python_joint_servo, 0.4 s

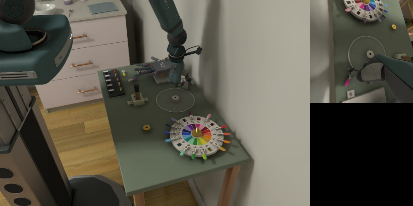R joints -31 73 80 26 155, 543 291 833, 34 50 -80, -45 -66 -60, 0, tips 55 45 116, 21 47 122, 5 34 82. Torso joints 824. Base. Camera 393 -664 1517, 2 77 -64, 100 -4 -2
arm.servo_j([-0.542, 1.279, 1.405, 0.454, 2.710])
arm.gripper.move(0.000)
arm.move_thumb(0.055, 0.045, 0.116)
arm.move_index(0.021, 0.047, 0.122)
arm.move_middle(0.005, 0.034, 0.082)
torso.move(0.824)
base.move(0.000, 0.000, 0.000)

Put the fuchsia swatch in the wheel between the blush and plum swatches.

arm.servo_j([-0.550, 1.334, 1.333, 0.471, 2.717])
arm.move_thumb(0.055, 0.044, 0.116)
